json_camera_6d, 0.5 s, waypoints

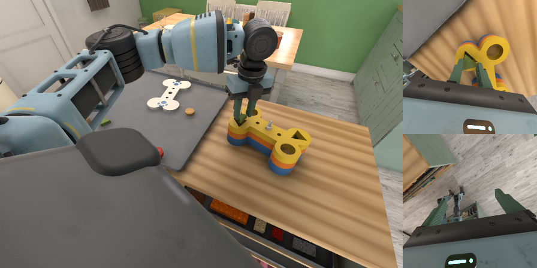R 455 264 72, 0 69 72, 70 51 -50, 110. L 124 -61 553, 0 70 72, 96 -20 19, 30. Base. Head 46 46. Camera 466, 0 -70 -72
{"right": {"position": [0.455, 0.264, 0.072], "rotation": [0.715, -0.506, 0.482, 0.699, 0.515, -0.497], "gripper": 0.110}, "left": {"position": [0.124, -0.061, 0.553], "rotation": [-0.273, -0.690, 0.671, 0.962, -0.199, 0.187], "gripper": 0.030}, "base": [0.000, 0.000, 0.000], "head": [0.798, 0.801]}

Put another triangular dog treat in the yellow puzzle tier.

{"right": {"position": [0.455, 0.264, 0.072], "rotation": [0.715, -0.506, 0.481, 0.699, 0.515, -0.497], "gripper": 0.110}, "left": {"position": [0.124, -0.053, 0.564], "rotation": [-0.272, -0.689, 0.671, 0.962, -0.198, 0.186], "gripper": 0.028}, "base": [0.000, 0.000, 0.000], "head": [0.797, 0.801]}
